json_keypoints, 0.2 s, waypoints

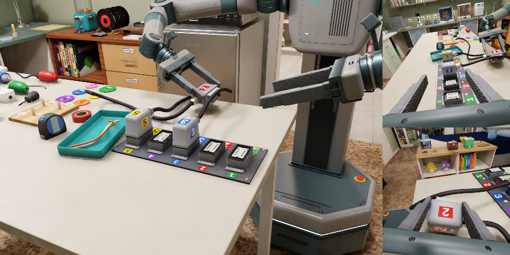R 539 -260 78, 6 89 -46, 97 -16 -19, 72. L 784 25 193, 8 -94 -34, -100 -8 0, 90. Camera 1422 221 436, -76 -48 -44, -51 86 -4
{"right": {"points": [531.6, -366.8, 132.9, 494.2, -252.9, 86.5, 583.4, -268.0, 69.1]}, "left": {"points": [774.8, 137.7, 234.2, 729.6, 20.6, 193.2, 839.3, 29.9, 193.5]}}

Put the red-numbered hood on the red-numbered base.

{"right": {"points": [526.5, -364.2, 154.7, 505.9, -244.6, 117.9, 579.0, -268.9, 89.7]}, "left": {"points": [774.7, 137.8, 233.9, 729.6, 20.7, 193.0, 839.3, 30.0, 193.4]}}
